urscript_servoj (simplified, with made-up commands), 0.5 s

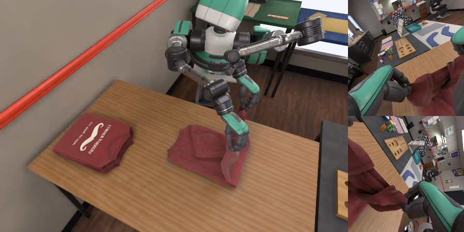R joints 111 -3 -85 38 98 -58 -43, 689 104 1071, 40 -9 -91, 25 97 1, 0, tips 15 42 123, 21 58 126, 4 58 126, -12 52 122, -28 54 109. L joints 146 31 -117 112 95 -103 150, 478 148 1075, 25 -5 -97, -21 -98 -1, 0, tips 19 -44 123, 21 -58 126, 4 -56 126, -12 -50 122, -28 -52 109. Torso joints 213. Base. Camera 1181 12 1746, -65 -16 -74, -21 98 -3
right: servoj([1.9288, -0.0570, -1.4792, 0.6584, 1.7113, -1.0149, -0.7449])
right: rq_move(254)
right: set_thumb([0.015, 0.042, 0.123])
right: set_index([0.021, 0.058, 0.126])
right: set_middle([0.004, 0.058, 0.126])
right: set_ring([-0.012, 0.052, 0.122])
right: set_little([-0.028, 0.054, 0.109])
left: servoj([2.5460, 0.5441, -2.0335, 1.9624, 1.6587, -1.7892, 2.6251])
left: rq_move(255)
left: set_thumb([0.019, -0.044, 0.123])
left: set_index([0.021, -0.058, 0.126])
left: set_middle([0.004, -0.056, 0.126])
left: set_ring([-0.012, -0.050, 0.122])
left: set_little([-0.028, -0.052, 0.109])
set_torso([0.213])
set_base([0.000, 0.000, 0.0000])

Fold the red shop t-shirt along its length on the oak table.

right: servoj([1.9168, -0.0120, -1.4851, 0.7244, 1.6992, -1.0024, -0.7229])
right: rq_move(255)
right: set_thumb([0.017, 0.054, 0.118])
right: set_index([0.021, 0.048, 0.123])
right: set_middle([0.004, 0.053, 0.123])
left: servoj([2.5309, 0.5242, -2.0308, 1.9661, 1.6602, -1.7838, 2.6524])
left: set_thumb([0.017, -0.055, 0.118])
left: set_index([0.020, -0.046, 0.122])
left: set_middle([0.004, -0.051, 0.124])
set_base([0.000, 0.000, -0.0004])
